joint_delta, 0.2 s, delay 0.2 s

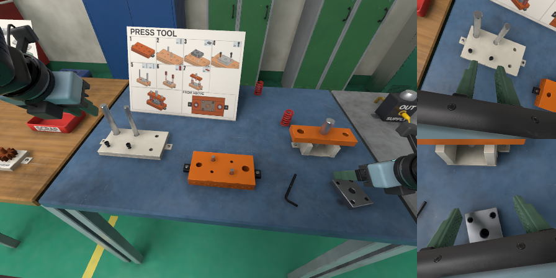R joints 76 74 -55 122 -118 62 31, 515 -337 48, 53 17 -83, 30 -96 0, 80. L joints 125 69 -79 128 73 -89 -114, 494 323 206, 54 8 -84, 15 -99 1, 28. Torso joints 401. Base. Head 7 46. Camera 197 10 457, 69 8 -72, 12 -99 0

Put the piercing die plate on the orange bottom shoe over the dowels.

R479546503571503499525500 L500499500500500500500500 B500500500 E499500
